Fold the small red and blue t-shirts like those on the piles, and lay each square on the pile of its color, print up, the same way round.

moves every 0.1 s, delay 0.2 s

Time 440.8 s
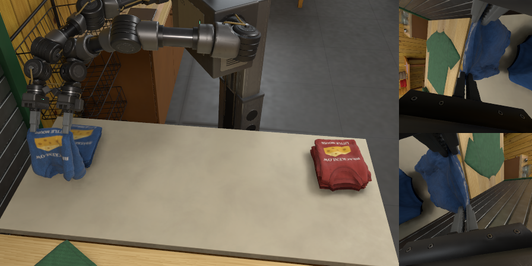C543 R359739507494571430494429429006e402676605 L388739504489571430506571571005e447661539

hold
hold
R501500500
hold
hold
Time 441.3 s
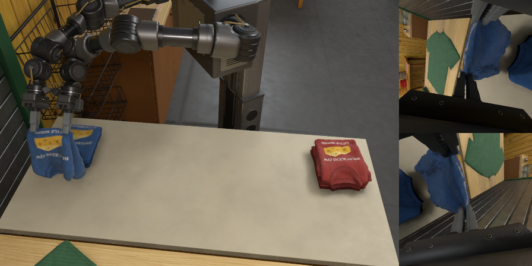C543 R359739507494571430494429429006e402676605 L388739504489571430506571571005e447661539

hold
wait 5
R500503502 L501503502
R500507504501500500500 L501507504501500500500
R501511507503500500500 L501511507503500501500e499508495
R501513510504500500500 L501513509504500501500e500507492
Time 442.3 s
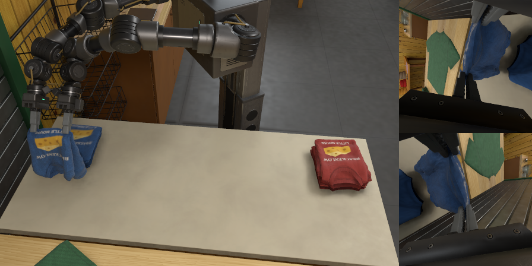C543 R359740507494571430494430429006e402677606 L388740505489571430506570571005e447662539

R502514513506500499500 L502514512505501500500
R502513516508500499500 L502513516507501500500
R502511519509500499500 L502511519509500500500
R502509521510500499500 L502510521510500500500
R502509521511500499500 L502509522510501500500
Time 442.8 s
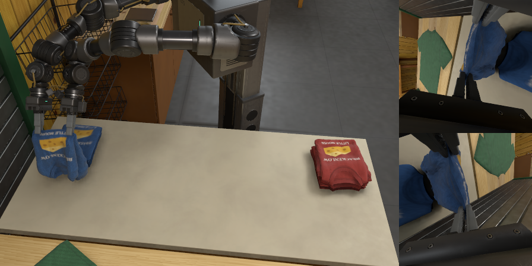C543 R360747514495578438493438422006e401677607 L389747511488577438506563577005e447664536

R502509521511500499500 L502509522509501500500
R502510521510500500500 L502509520509500500500
R502510521510500500500 L502511521509500500500
R502511521509500500500 L502512520508500500500
R502511520509500500500 L502512520508500499500
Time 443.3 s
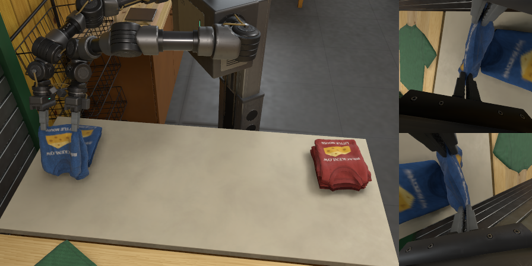C543 R361752525496589454492454412006e401674606 L390752523487587452507549587005e447664533

R502512520508500500500 L502512520508500499500
R502513519508500500500 L502512520508500500500
R502513519508500500500 L502513519507500500500
R502513519508500500500 L502513518507501500500
R502513519508500500500 L502513518508501500500
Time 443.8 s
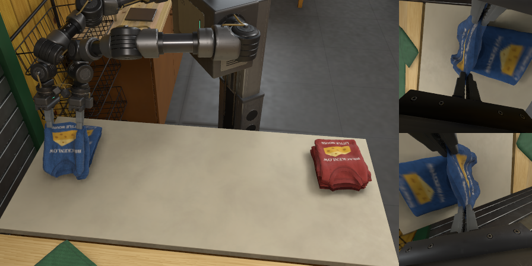C543 R362759536496595468492468406006e401674606 L391759534488593465507536593005e447668533

R502513518508501500500 L502513518508500500500
R502512516507501501500 L502513517506500500500
R501510514506500501500 L501510514505500500500
R501507511505500500500 L501507510504500500500
R501505506 L501505506503500500500
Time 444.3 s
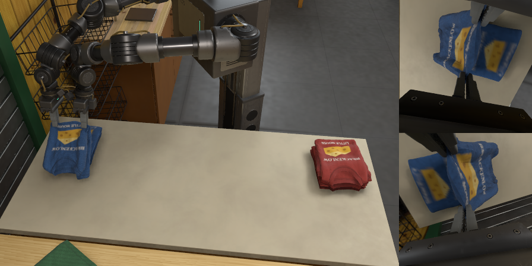C543 R363766545495598481492480402006e402676606 L391766543488596477508524597005e447672532

R501503502502500500500 L501502503
hold
hold
R500499501
hold
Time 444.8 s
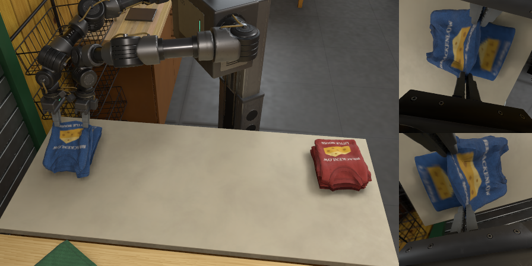C543 R363768547495599485492485402005e403677604 L392768545488597480508521597005e447673531

L500500500
hold
hold
hold
hold
hold
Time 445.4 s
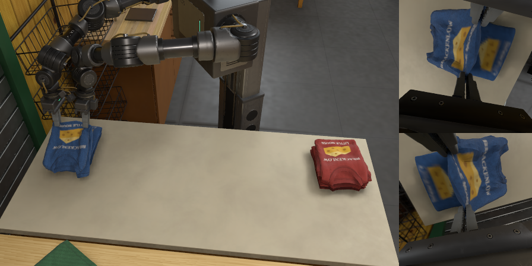C543 R363768548495599485492485402005e403677605 L392768545488597480508521597005e447673531

R500502502 L500501502501500500500
R501504505501500500500 L501503505502500500500
R501506508502500500500 L501506508502500500500
R501507510503500500500 L501507510503500501500
R501508512504500500500 L501508512504501501500
R501509513504500501500 L501509513504501501500
R501509513504500501500 L501510513504500501500
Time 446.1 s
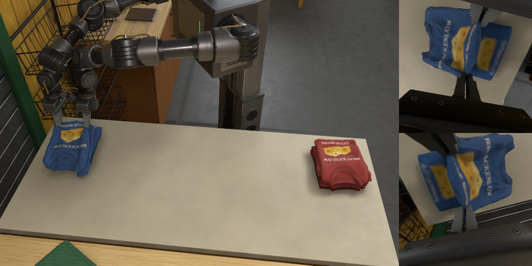C543 R363771551495599488492488401005e402678606 L392770549487598484508517598005e447675531

R501509514504500500500 L501510514504500501500
R501510514504500500500 L502510514505501501500
R501510513504500500500 L502510514505501501500
R501510513504500500500 L501510513505500500500
R501510513505500501500 L501510513504500500500
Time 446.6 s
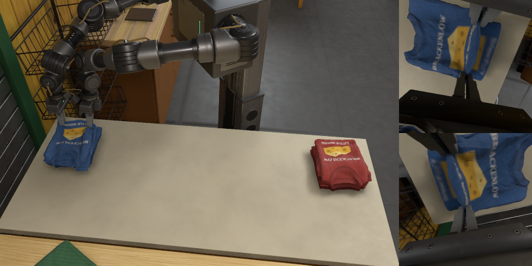C543 R363776558495600495492495400005e401681607 L392776556485599491509510599005e448680531

R501510514505500501500 L501510513505500500500
R501509513505500501500 L502510514505500501500
R501508512505500500500 L502508511504500501500
R502507509504500500500 L501507509504500500500
R501506507503500501500 L501505507503500500500
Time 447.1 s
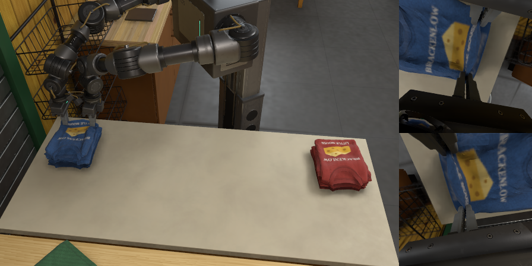C543 R364781565494600503492503400005e402684607 L393781563485599500509502600005e448685532

R500504506 L501503505502500500500
R501502503501500500500 L500501503
hold
hold
hold
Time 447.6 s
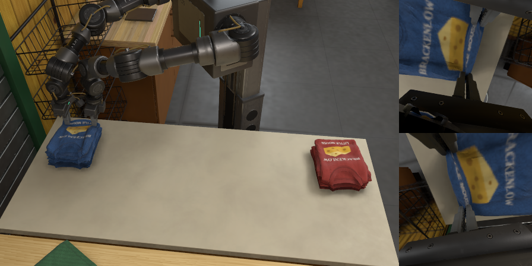C543 R364783568493600507492506401005e402685607 L393783566485599503509498600005e448686532

R500500502501500500500 L501500502
R500500503 L501500503501500500500
R500500504502501500500 L501500504
R500500504502501499510 L501501503501500500510
R500500503501500499508 L501501503501500500509
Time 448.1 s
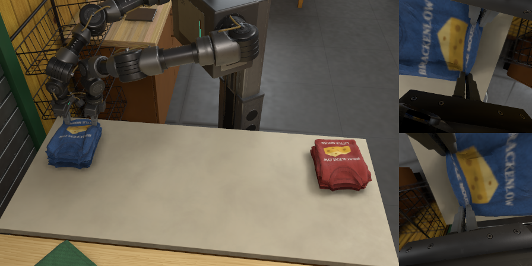C543 R364783569493599508492507401005e402685606 L393783566485599504509498600005e448686532

R500500502501500500512 L500500502501500500507
R500500502502500500500 L500499502501500500500
R501500502502500500508 L500499502501500500508
R501499502 L501499501501500500500
R500499502501500500504 L501500501501500500504
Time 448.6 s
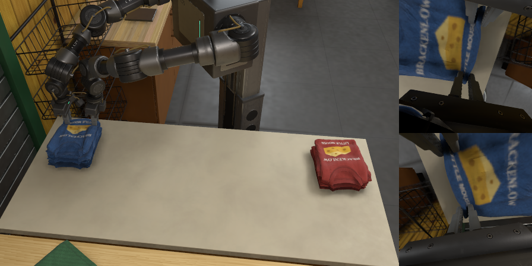C543 R364783570495599511491510401020e403685605 L394783568485599505509496600022e448687532

R500499502 L500500502
R501500502501500500504 L500500502501500500504
R500499502501500500500 L500499502
R501499502501500500500 L501499502
R501499502502500500500 L501499502501500500500
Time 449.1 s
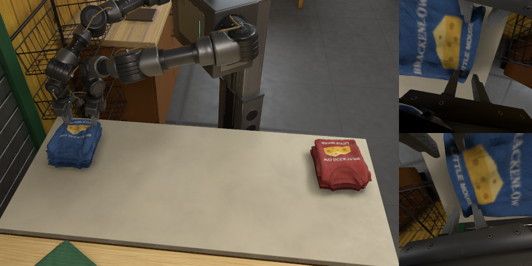C543 R364783571495599513491512401029e403685605 L394783569485599507509494599030e448687531

R500499502 L500499502
R500496501501500500500 L500495501501500500500
R500490501502500500500 L500490501502500500500
R500484500503500500500 L500484500503500501500
R501480498503500500500 L500480498503500501500
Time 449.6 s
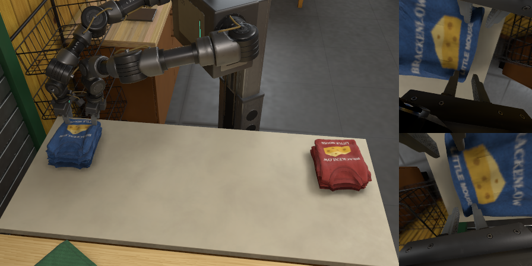C543 R365782572495599515491515401029e404684604 L394782570485598509509492599030e448686530

R500476495501500500500 L500476495
R500474493499500499500 L500475494499500500500
R499475491496500499500 L500475490496500500500
R499477488495500500500 L499476487495500500500
R498477484495500500500 L499477484494500499500
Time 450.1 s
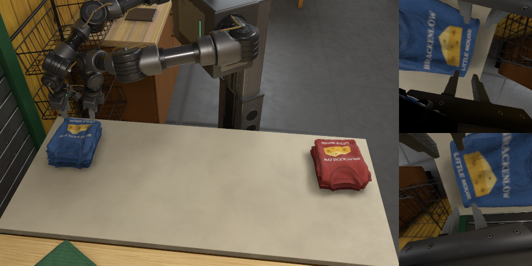C543 R364770570495599516491516402029e404676603 L394770567484598510509491599030e448677524

R499478482495500500500 L499479482494500499500e500478501
R499479480494500500500 L498480480494500500500
R499480480493500500500 L498480480494500500500
R498481479492500500500 L498481479493500500500
R498483478491500500500 L499482478492500500500
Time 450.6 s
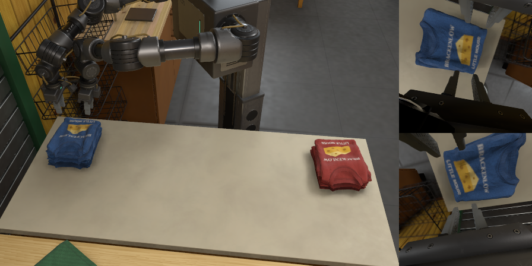C543 R364758560495600506491506401029e403668603 L393758558484599500509502600030e448667523

R498484476491500501500 L498484476492500500500
R498484476492500501500 L498485476492499500500
R498487477493500501500 L498487477493499500500
R498490481494500500500 L499490481494500500500
R499493486495500500500 L499493485496500500500
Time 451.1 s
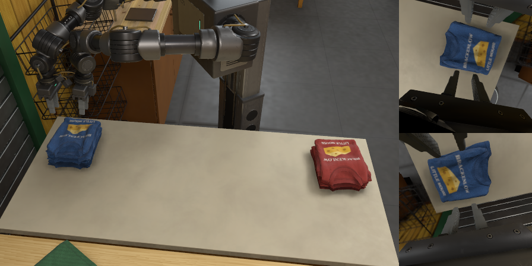C543 R363749548494599491491490401029e404665602 L392749546484598486508515598030e449660522

R499496491 L499496491497500500500
R499498496 L500498496
R500499498499500500500
hold
hold
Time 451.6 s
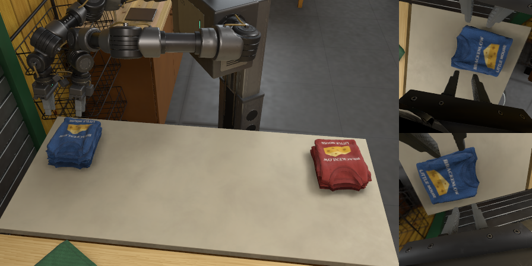C543 R362746543494599485491485402029e405665601 L391746540484597480508521597030e449658522

R504497499500500500510 L504497498500501500509
R509494496500501500528 L510493494500501500528
R515490492500502501500 L517489490500502500500e508479482
R520487490500502501540 L522487488501502500540e511474478
R525484489499502500537 L527485486501503500528
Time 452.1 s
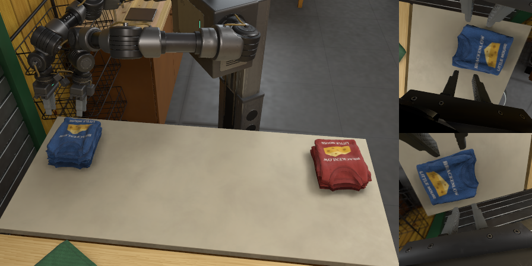C543 R364745542494599485490484402038e404662602 L394745539484597480509521597047e451654517

R527484489499503500540 L530484485500503500537
R527485489500503500532 L530485485500503500500
R529487490500503500522 L531486486500503500514
R530488491499503500500 L532488487500503500500e518482475
R530488493499503500500 L533488488501503500500e520475480
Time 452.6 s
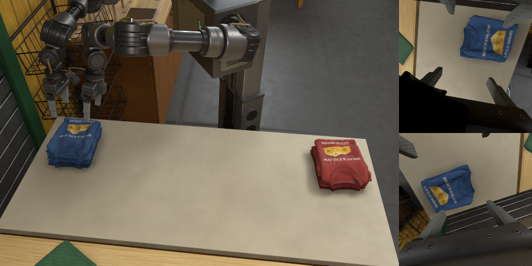C543 R378737536492598484486483402109e405656603 L409737531482597482514521597110e459644501

R531489494499503500500e502489500 L534489489500504500500e520477480
R531490494499503500500e504487498 L534489489500504500500e520484479
R531490493499504500500e505487497 L534490488500503500500e520488478
R532492493499504500500e507486495 L534491488500503500500e521489479
R533492494499503500500e508487494 L535492488500503500500e521490480
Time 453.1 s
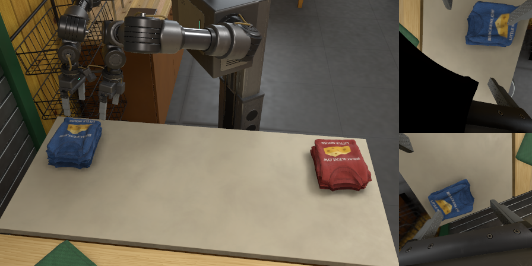C543 R394731532490598483480481404110e406650603 L427730525479596483521521596110e470634490

R532493495499503499500e508491494 L535493490500503500500e521490480
R528493496499503499500 L531494492500503500500
R524495497500502500500e508493493 L526495493500503499500
R517498497500501500500e508491494 L518497495500502499500
R511499498500501500500e506492496 L512499497
